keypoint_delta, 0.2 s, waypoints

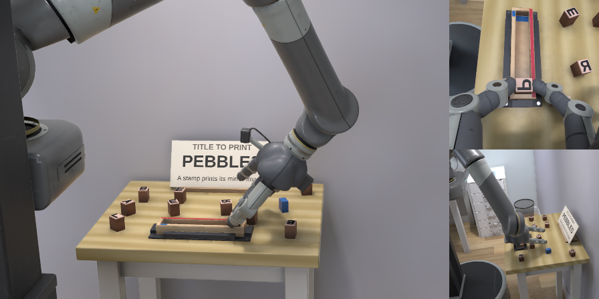R 9 540 1376, -63 76 16, 20 -4 98, 20, tips 0 -23 176, 30 126 155, 0 20 179, -30 126 155. Camera 587, -1 29 96, 100 3 0

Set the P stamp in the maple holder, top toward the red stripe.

R500500500502500509498500491t500498499i500500500m500498498r500500500
